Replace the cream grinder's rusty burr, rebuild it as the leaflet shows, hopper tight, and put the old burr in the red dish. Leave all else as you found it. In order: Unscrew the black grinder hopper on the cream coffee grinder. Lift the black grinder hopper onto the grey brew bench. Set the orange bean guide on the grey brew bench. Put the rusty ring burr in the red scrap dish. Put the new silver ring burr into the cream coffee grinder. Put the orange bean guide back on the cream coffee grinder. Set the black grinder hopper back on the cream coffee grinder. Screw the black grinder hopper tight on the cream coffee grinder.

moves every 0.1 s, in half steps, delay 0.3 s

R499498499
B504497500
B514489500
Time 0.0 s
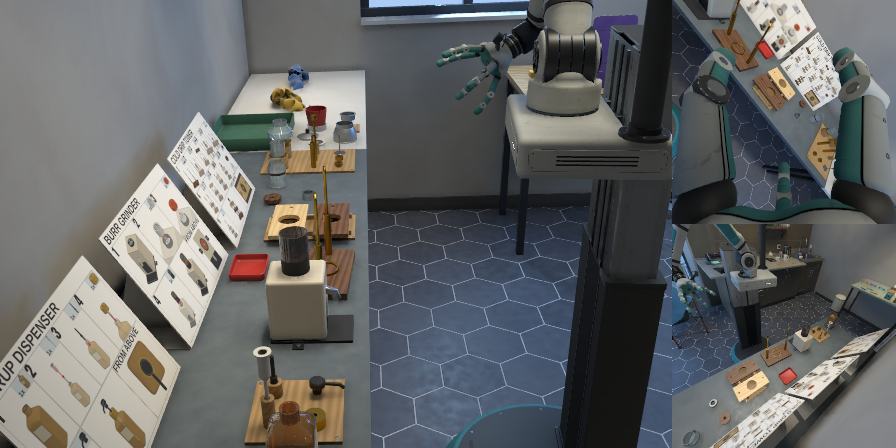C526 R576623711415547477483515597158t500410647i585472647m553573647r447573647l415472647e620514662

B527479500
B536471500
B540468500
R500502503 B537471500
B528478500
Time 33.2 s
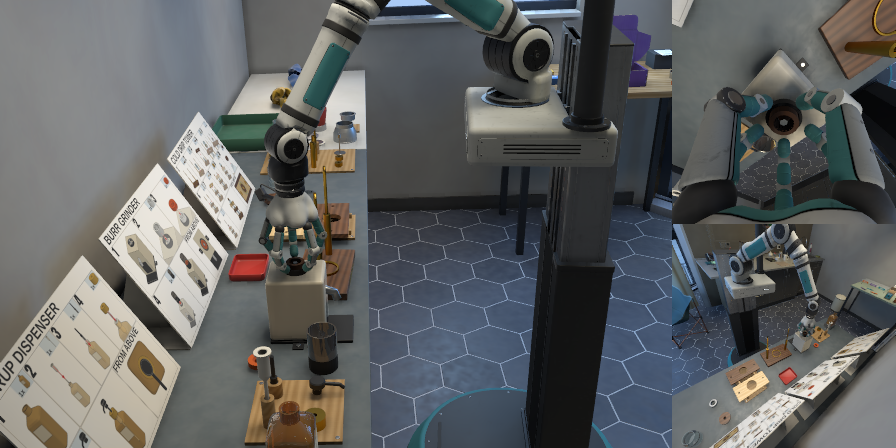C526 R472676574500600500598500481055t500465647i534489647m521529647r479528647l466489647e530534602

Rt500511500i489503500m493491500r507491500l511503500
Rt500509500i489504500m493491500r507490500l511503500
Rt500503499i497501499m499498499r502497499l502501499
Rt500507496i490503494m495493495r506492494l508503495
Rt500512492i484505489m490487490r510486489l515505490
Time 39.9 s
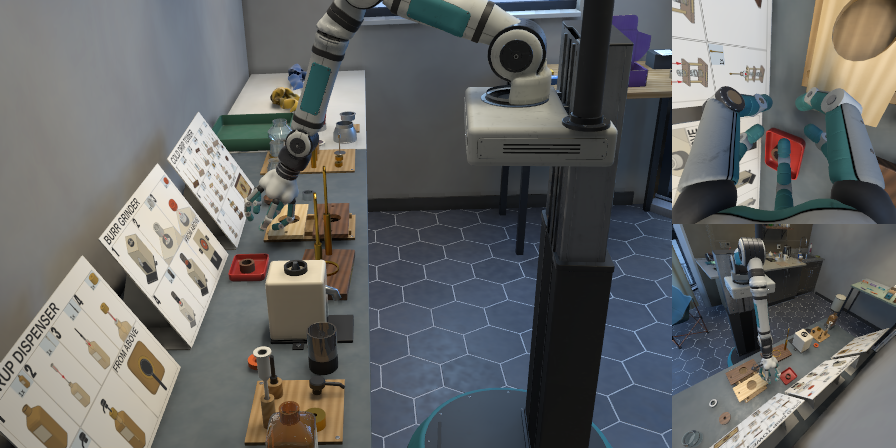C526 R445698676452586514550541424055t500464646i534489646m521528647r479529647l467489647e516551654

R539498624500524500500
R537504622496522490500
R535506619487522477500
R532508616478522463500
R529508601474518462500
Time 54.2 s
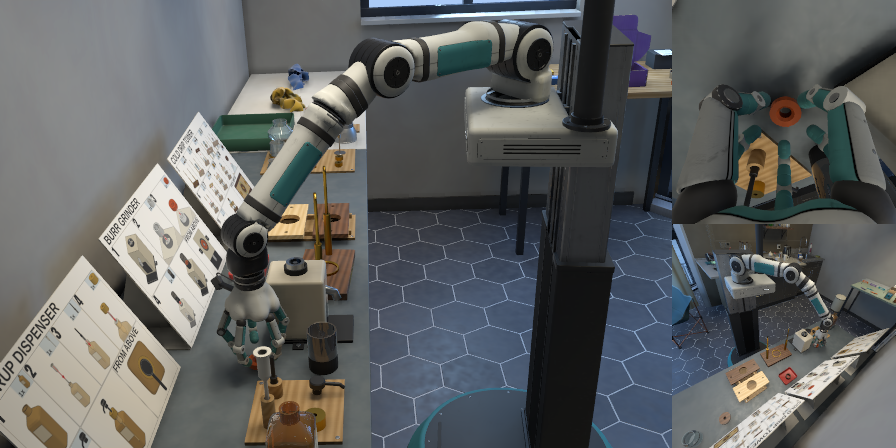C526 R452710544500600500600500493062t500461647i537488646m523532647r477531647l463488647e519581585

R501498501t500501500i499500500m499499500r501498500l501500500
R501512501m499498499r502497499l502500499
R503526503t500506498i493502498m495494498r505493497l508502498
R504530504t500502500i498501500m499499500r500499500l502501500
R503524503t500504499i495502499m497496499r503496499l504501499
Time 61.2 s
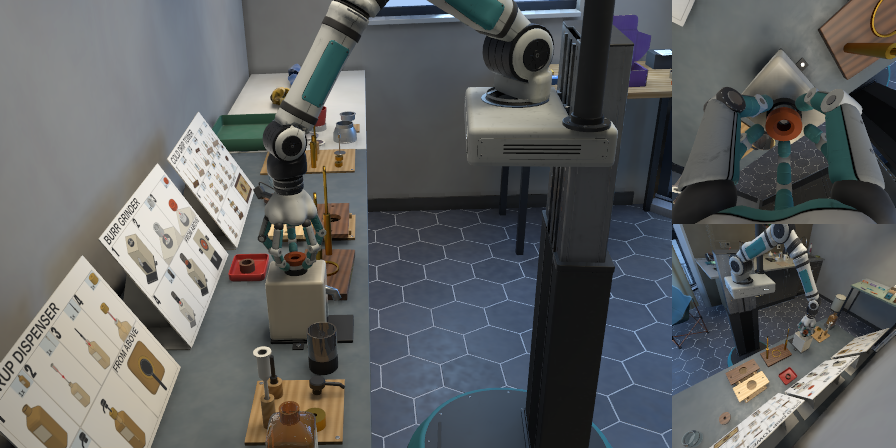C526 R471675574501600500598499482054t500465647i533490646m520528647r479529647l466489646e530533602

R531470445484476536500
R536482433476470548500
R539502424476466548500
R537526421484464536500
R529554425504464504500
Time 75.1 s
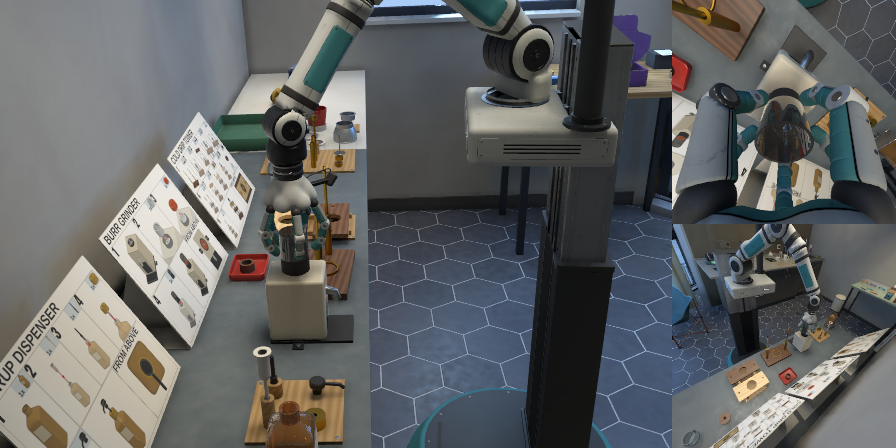C526 R472668574500600500474500403067t500458647i540487647m524534647r476534646l460487647e533529603

R503496503499416501500
R503498503501438501500
R503498503501466501500
R503498500500488500500
hold
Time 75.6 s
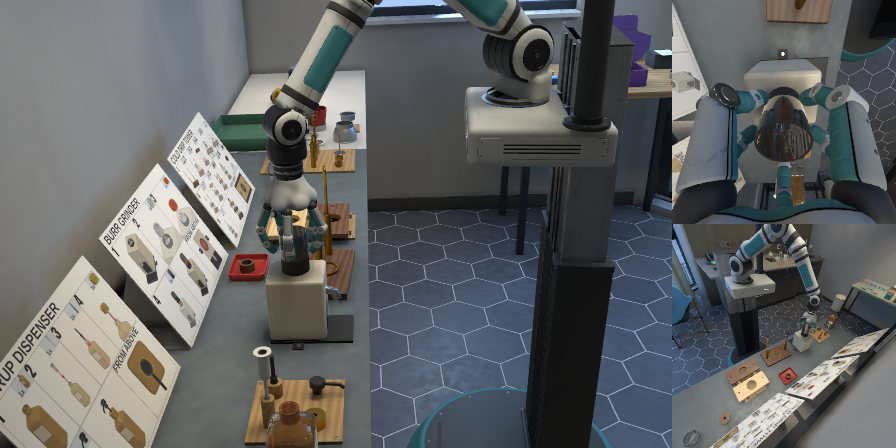C526 R472667574500600500557500418067t500458647i540487647m524534647r476534646l460487647e533529604

hold
Rt500502500i498500500m499498500r500499501l502501500
Rt500506500i494501500m497496500r502497501l505502500
Rm497496500r503496500l505502500
Rt500506500i495502500m497496500r503496500l505502500
Rt500504500i495502500m497496500r503496500l505501500
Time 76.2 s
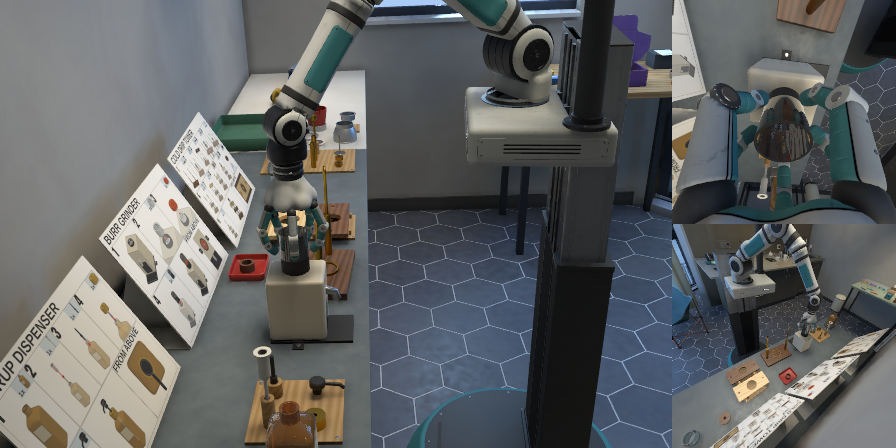C526 R472668574500600500565500424066t500459647i539487647m524533647r476533647l461487647e533529603

Rt500506498i492503497m495493497r505493497l508502497
Rt500513495i483506493m490486493r510486493l517505493
Rt500516493i479507490m488483490r513482490l521507490
R503496503500504500500t500514494i481506492m489485492r511485492l518506492
R503496503500520500500r510485493
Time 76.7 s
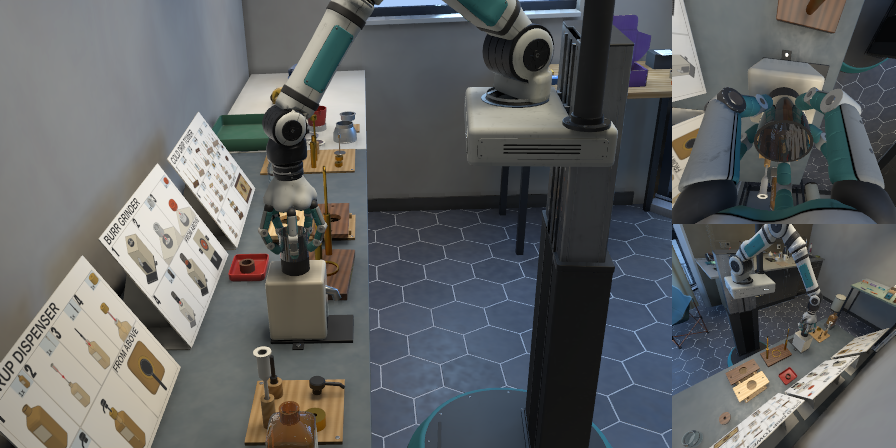C526 R472668574500600500565500424054t500465647i533489647m520528646r479529646l467489647e533529603

R501496501500540500500i481505492r511484492l518506492
R501496501499570501500t500514494m489484492l519506492
R503496503499594501500
R503496503500604500500
R501496501500606500500i480505491r511483492
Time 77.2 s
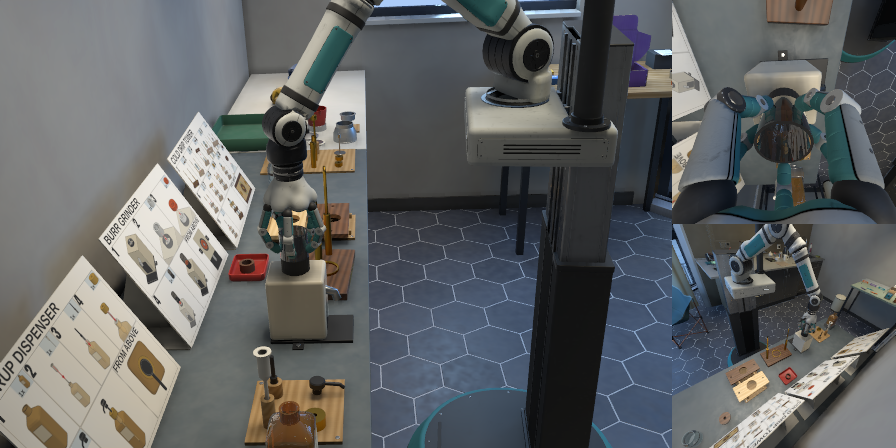C526 R472668574500600500547500412052t500466646i533490646m520527646r480528646l468490646e533529603

R503496503500606500500
R503496503499608501500
R503496503500608500500t500515494m488484491r511482491l520506491
R503496503500606500500i479506491
R503496503500606500500m488483491
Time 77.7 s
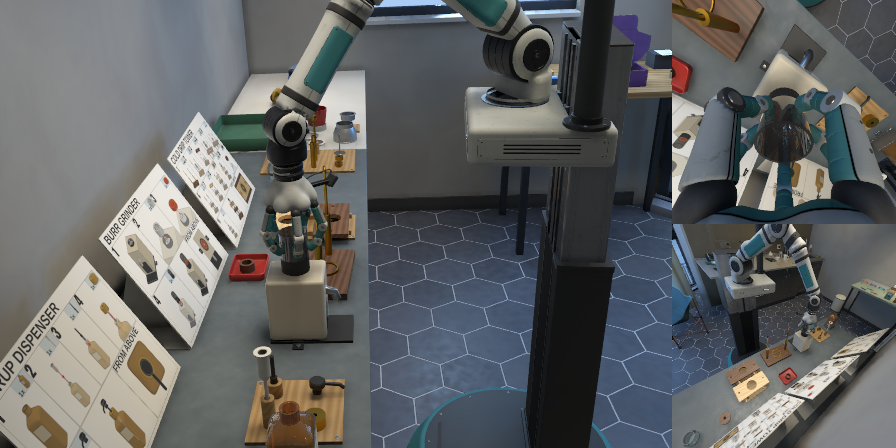C526 R472668574500600500454500411052t500466646i532490646m520527646r480528646l468490646e533529603

R503496503499606501500
R503496503500606500500
R503496503500608500500
R503496503500608500500
R503496503500606500500
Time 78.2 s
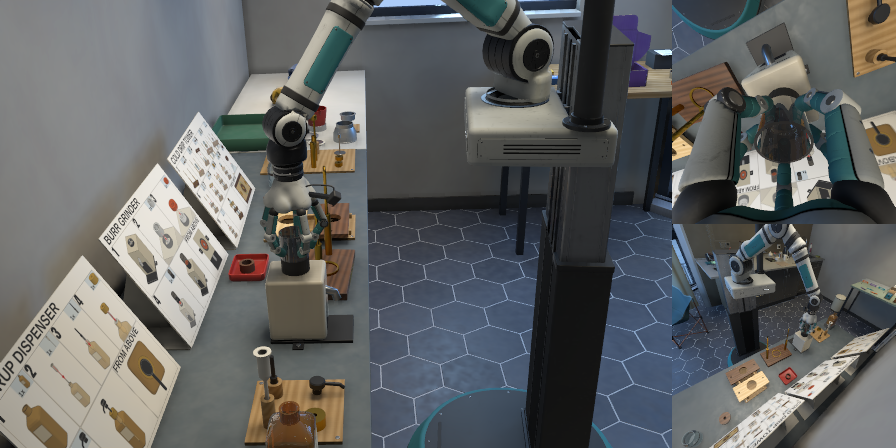C526 R472668574500600500400500490052t500466646i532490646m520527646r480528646l468490646e533529603

R503496503500606500500
R503496503500602500500
R503496503500580500500
R504496502500558500500
R504496502501548501500
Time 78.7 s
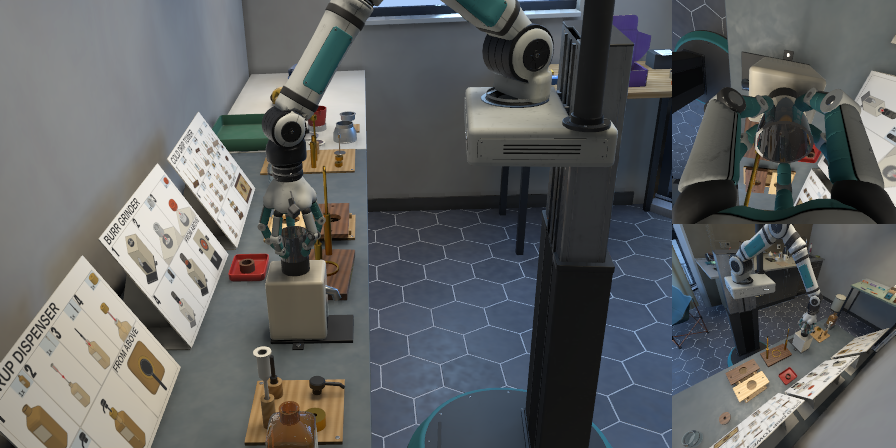C526 R472668574500600500430500572052t500466646i532490646m520527646r480528646l468489646e533529603

R503496503501544501500
R503496503500544500500i479505491m487485492r509482492
R503496503500542500500
R503496503500534500500
R503496503500522500500
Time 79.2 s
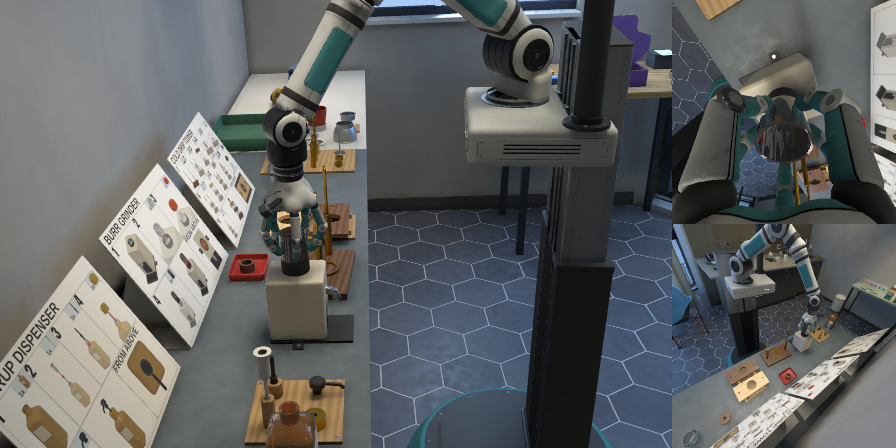C526 R472668574500600500481500598052t500466646i532489646m520527646r481528646l468490646e533529603

R503496503500516500500i479507490m486485491r508481491
R501496501500516500500
R501496501500518500500t500516493i479510490m483487491r506479491l520502491
R501496501500520500500
R501498501500494500500i479512490m480488491r504478492l520499492
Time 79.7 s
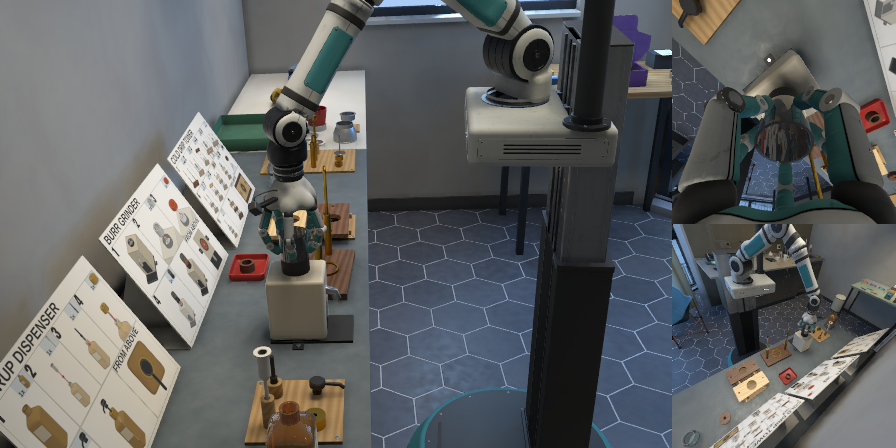C526 R472668574500600500507500600052t500466646i532487646m523525646r482529646l468492646e533529603

hold
Ri480513490m479488491l520498492
hold
hold
Rt500508497i490506496m491493496r504490496l511500496
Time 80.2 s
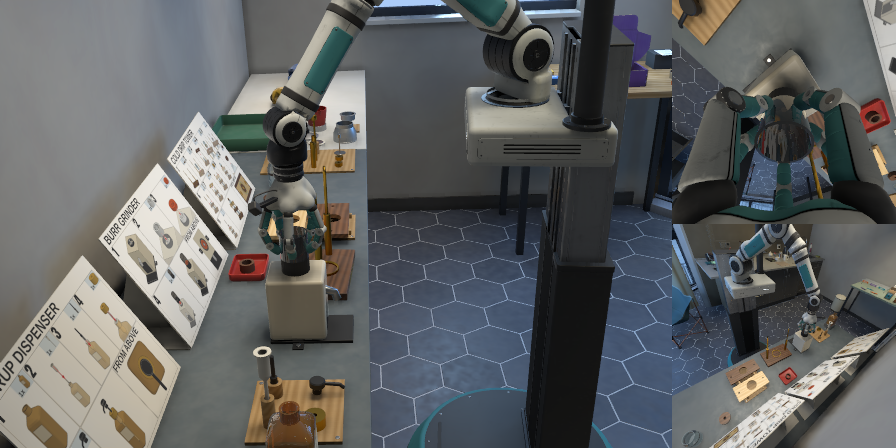C526 R472668574500600500507500600052t500466646i532487646m522526646r480527646l468492646e533529603

Rt500499500i499500500m500499500r500499500l501500500
Ri501500500m500501500r499500500l499500500
Rm500501500r499500500
R503498503t500500499r499500500l500499500
Rt500499500i501500500m500501500r499501500l499499500
Rt500495500i504499500m502504500r497504500l495498500
Rt500494500i506500500m502506500l494497500
Rm501505500l496497500
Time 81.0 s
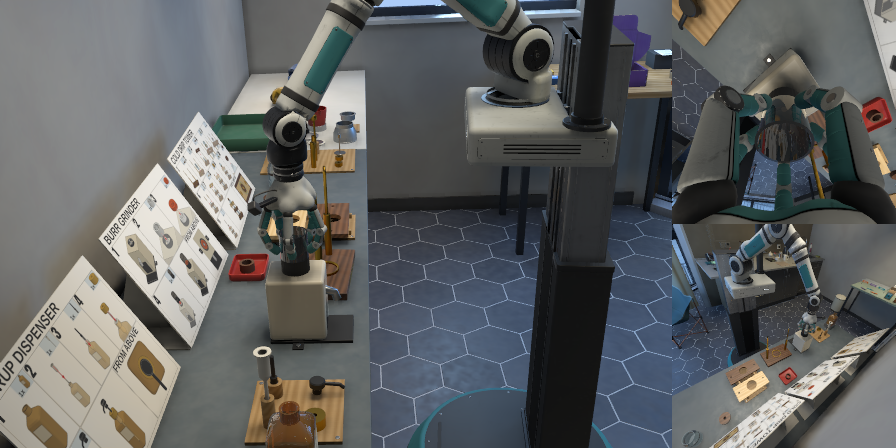C526 R472668574500600500508500600057t500463646i534487646m524527646r479529646l466491646e533529603

R503494500t500499500i502501500
R503484500t500497500i504500500m501504500r497504500l496498500
R501472501t500494500i507498500m504506500r496507500l493497500
R503456503t500491500i509497500m505508500r494509500l491496500
R505442503498500504500t500490500i510497500m506509500r494509500l490496500
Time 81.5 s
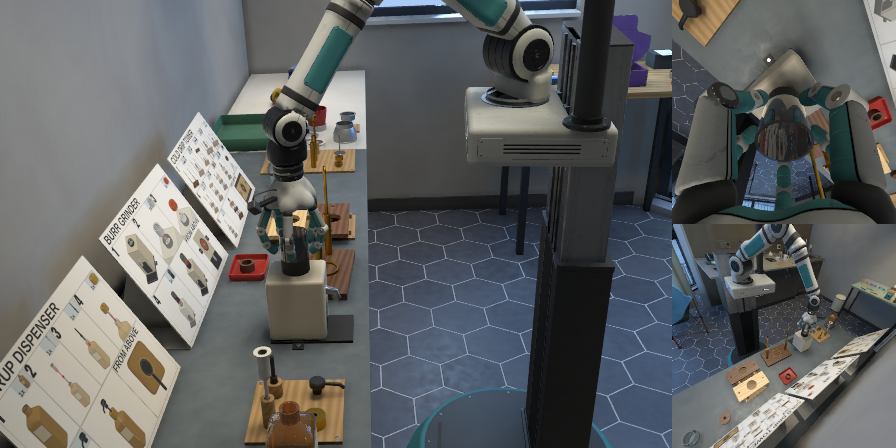C526 R472668574500600500508500600067t500458646i540487646m525533646r476533646l461488646e533529603

R516434509490500522500
R529432514481500541500
R543424521476500548500
R550420522478500547500
R544430522481500539500
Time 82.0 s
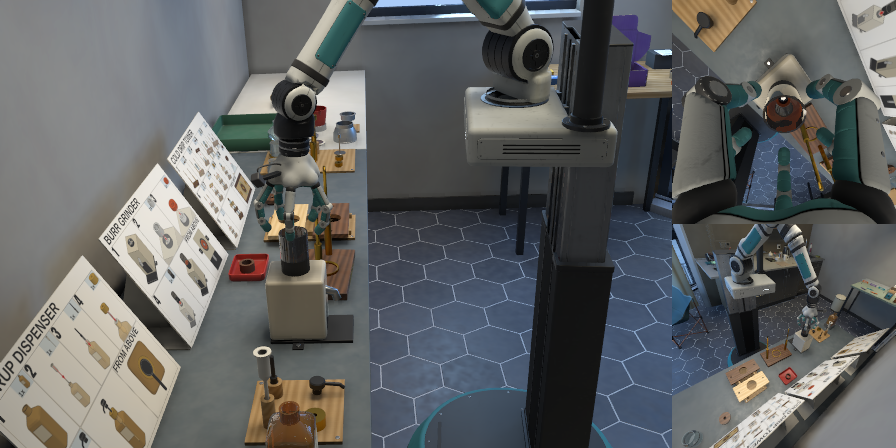C526 R473654575489599495508506600092t500446646i551483647m532543646r468544646l449483646e541520607

R533448516487500528500
R519470510493500517500
hold
hold
hold
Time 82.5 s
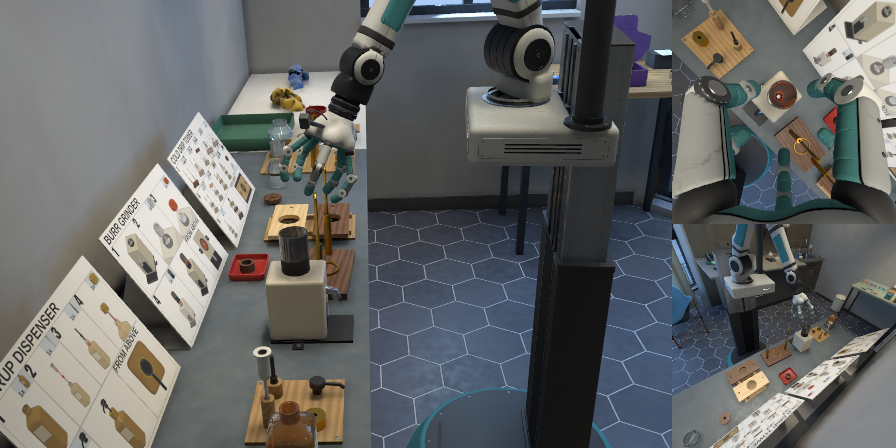C526 R483637579456587479503525597094t500445646i552483646m532544646r468544646l448483646e567503619

R501498504
hold
hold
hold
hold
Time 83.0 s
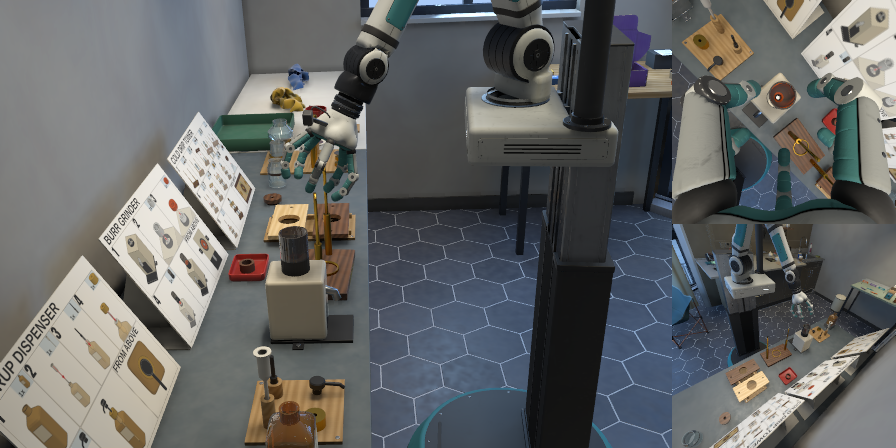C526 R483636579455587479502525597094t500445646i552483646m532544646r468544646l448483646e569502620

hold
hold
hold
hold
hold
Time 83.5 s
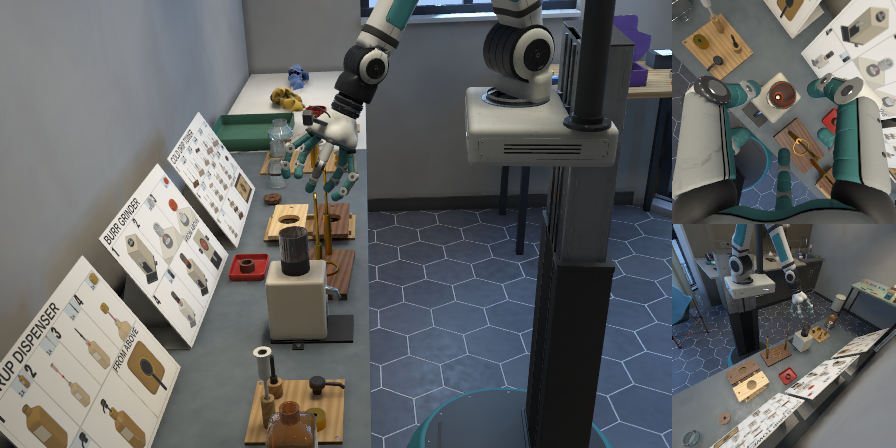C526 R483636579455587479502525597094t500445646i552483646m532544646r468544646l448483646e569502620

done
